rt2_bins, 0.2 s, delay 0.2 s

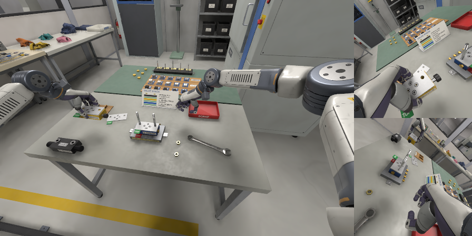R 645 -76 93, -1 0 -100, 36 93 0, 16, tips 17 25 107, 17 69 108, 6 44 74, -10 40 66, -22 39 60. L 626 381 129, -12 -16 -98, -96 27 7, 50, tips 16 -15 124, 21 -81 125, 4 -81 125, -12 -79 122, -27 -77 109. Base. Head -2 43. Camera 133 -3 533, 73 -3 -68, -4 -100 0

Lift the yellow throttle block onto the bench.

0 128 128 128 128 128 128 211 128 128 128 128 128 128 128 128 128 128 128 128 128 128 128 131 152 110 128 128 128 160 128 128 128 128 128 128 128 128 128 128 128 128 128 128 128 128 128 128 128 128
